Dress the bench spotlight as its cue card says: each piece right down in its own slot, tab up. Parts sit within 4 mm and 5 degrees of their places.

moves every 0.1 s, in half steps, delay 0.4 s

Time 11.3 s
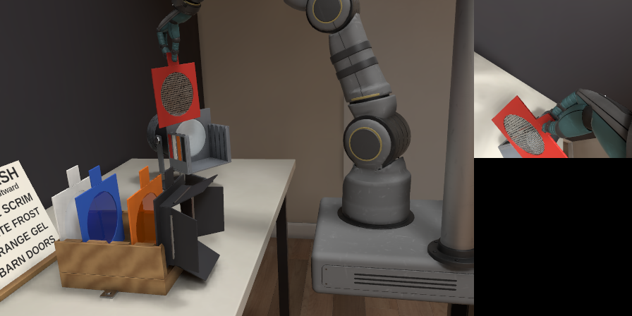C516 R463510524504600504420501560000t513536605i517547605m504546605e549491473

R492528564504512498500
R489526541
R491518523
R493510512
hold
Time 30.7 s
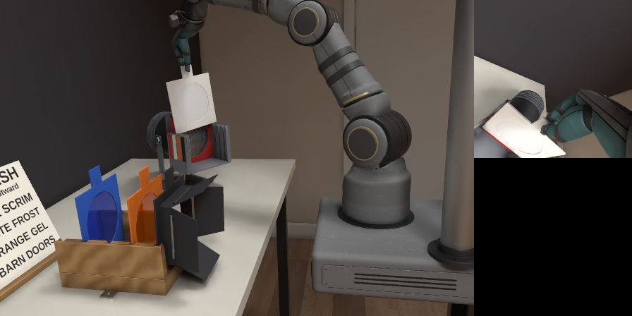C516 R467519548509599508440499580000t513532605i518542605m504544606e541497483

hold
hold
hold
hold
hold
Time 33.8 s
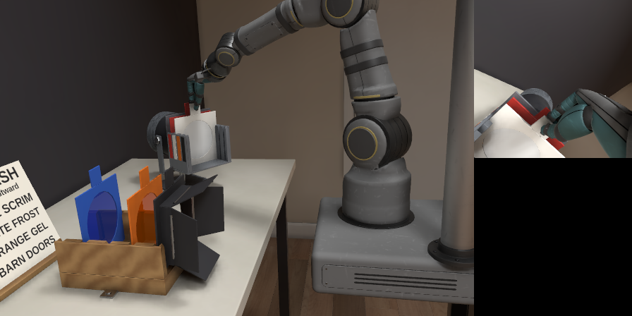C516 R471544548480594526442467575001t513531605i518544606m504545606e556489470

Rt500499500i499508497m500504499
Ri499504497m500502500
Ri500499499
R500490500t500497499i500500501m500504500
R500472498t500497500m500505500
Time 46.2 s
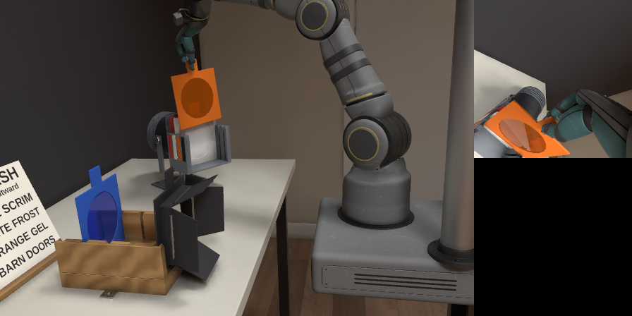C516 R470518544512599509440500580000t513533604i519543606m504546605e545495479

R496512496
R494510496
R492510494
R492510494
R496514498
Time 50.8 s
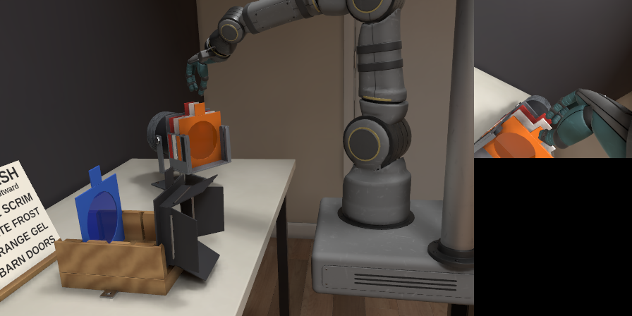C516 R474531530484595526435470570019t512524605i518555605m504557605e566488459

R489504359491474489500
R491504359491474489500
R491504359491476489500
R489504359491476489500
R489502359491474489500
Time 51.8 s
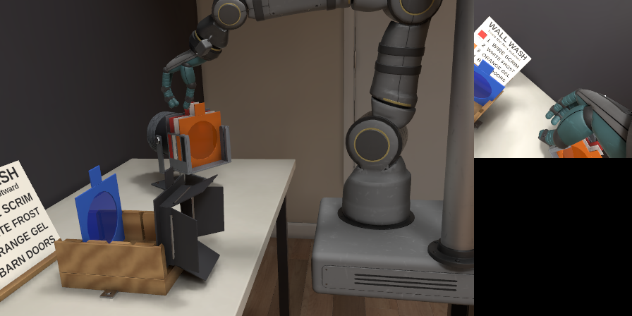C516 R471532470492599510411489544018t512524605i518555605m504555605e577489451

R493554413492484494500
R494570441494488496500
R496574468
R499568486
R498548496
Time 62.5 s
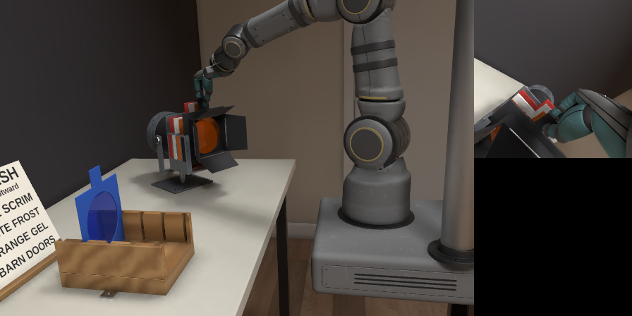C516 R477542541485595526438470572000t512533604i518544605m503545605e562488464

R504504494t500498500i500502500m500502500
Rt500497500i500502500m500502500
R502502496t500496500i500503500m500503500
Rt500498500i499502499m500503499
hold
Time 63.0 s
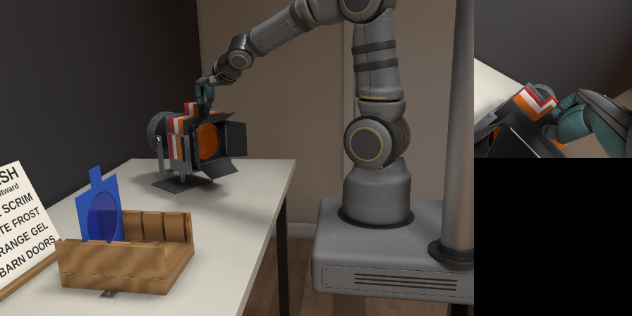C516 R478546541482594528438467571002t512532604i518546606m503547606e563488463

hold
hold
R502480498m500499500
R504460496i500499500
R508428493496500498500
R513408491490500493500t500497500i501503499m500502500
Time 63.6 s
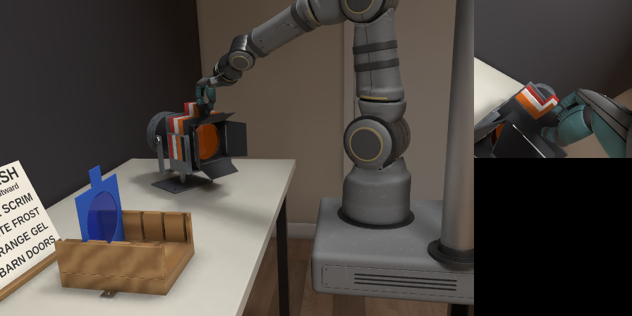C516 R478546540483594528438468572010t512529604i517551605m503552605e563488463

R513398487479498487500t501491500i501509499m500508500
R511402487471496482500t501485500i500514500m500514500
R509410487467496480500
R509418489467496480500
R507436490473496482500
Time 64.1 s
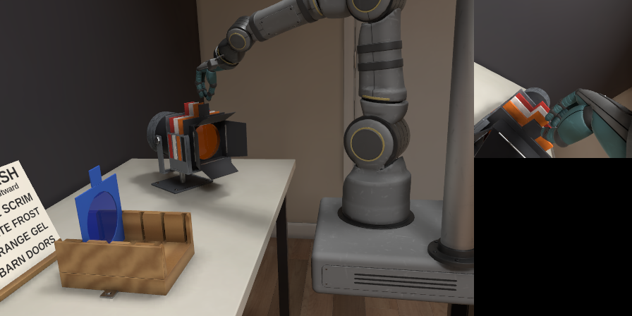C516 R480534539485596525438471573013t512527604i518552605m503553605e566488461

R504454492479498487500
R504474496
R502486498494500496500
hold
hold
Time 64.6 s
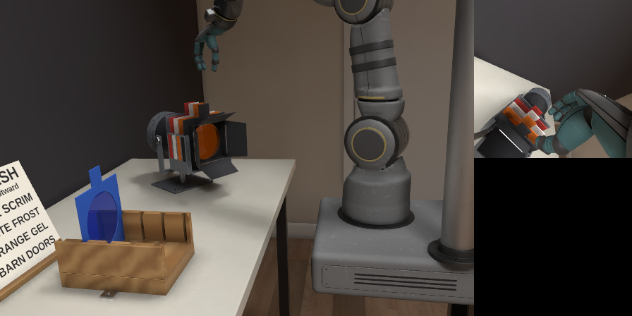C516 R482517535497600504434495575039t513514604i517565605m503566605e561488465

hold
hold
hold
hold
hold
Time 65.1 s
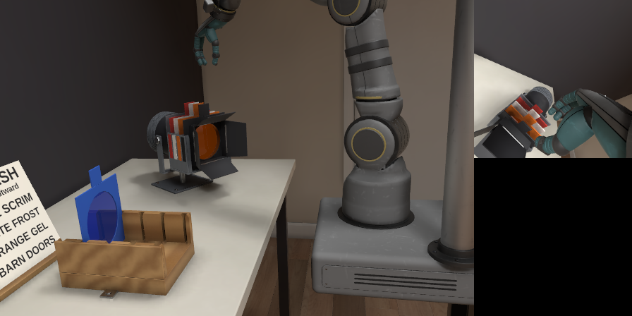C516 R483515535500600500433500575039t513513604i517565605m503566605e559488467

hold
hold
hold
hold
hold
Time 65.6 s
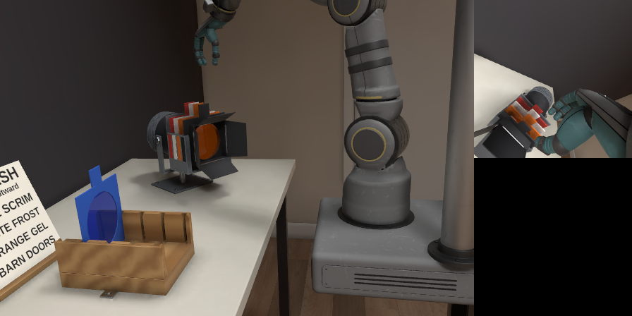C516 R483515535500600500433500575039t513513604i517565605m503566605e559488467

done
